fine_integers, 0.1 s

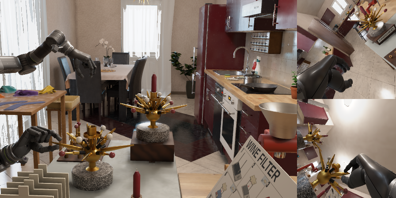R 365 -272 1043, 83 -55 -6, 28 32 91, 3, tips 15 33 124, 16 59 126, 6 44 67, -10 41 60, -22 40 54. L 503 262 1192, 23 13 -96, -94 29 -18, 27, tips 15 -26 124, 24 -68 125, 7 -68 125, -10 -40 66, -21 -39 60. Base. Camera 397 -1275 1391, 26 94 -20, 96 -26 2
36534,-27181,104299,12487,10677,4211,325,1524,3317,12435,1598,5905,12575,634,4377,6737,-971,4119,5980,-2187,4024,5381,50257,26209,119241,-17263,22977,-456,2719,1513,-2575,12413,2360,-6772,12536,658,-6815,12497,-997,-4029,6606,-2090,-3890,5980,0,0,0

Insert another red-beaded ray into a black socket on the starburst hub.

35240,-26482,104486,12486,10682,4217,1344,1525,2673,12430,1542,6664,12575,634,4376,7254,-971,4120,6171,-2187,4025,5572,50542,23326,118619,-15428,22383,-86,2705,1514,-2593,12432,2356,-6737,12550,655,-6780,12503,-1011,-4045,6534,-2059,-3886,5989,-8,9,-1
